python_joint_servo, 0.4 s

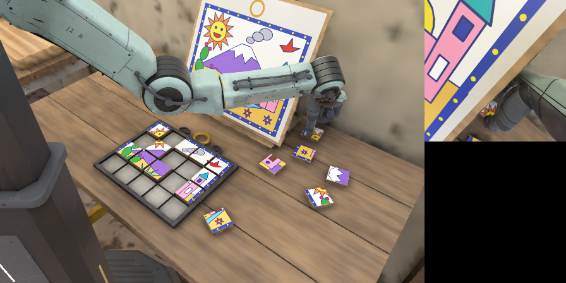R joints 81 37 58 28 -71 -51, 288 -662 44, 0 0 -100, 83 -55 0, 60, tips 20 17 149, 31 95 150, 8 96 150, -13 48 79. Torso joints 708. Base. Camera -468 -369 674, 73 0 -68, 0 -100 0
arm.servo_j([1.417, 0.648, 1.009, 0.493, -1.231, -0.895])
arm.gripper.move(0.060)
arm.move_thumb(0.020, 0.017, 0.149)
arm.move_index(0.031, 0.095, 0.150)
arm.move_middle(0.008, 0.096, 0.150)
arm.move_ring(-0.013, 0.048, 0.079)
torso.move(0.708)
base.move(0.000, 0.000, 0.000)

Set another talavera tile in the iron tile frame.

arm.servo_j([1.436, 0.587, 1.148, 0.420, -1.237, -0.732])
arm.gripper.move(0.074)
arm.move_thumb(0.020, 0.009, 0.149)
arm.move_index(0.031, 0.103, 0.150)
arm.move_middle(0.008, 0.104, 0.150)
arm.move_ring(-0.013, 0.048, 0.080)
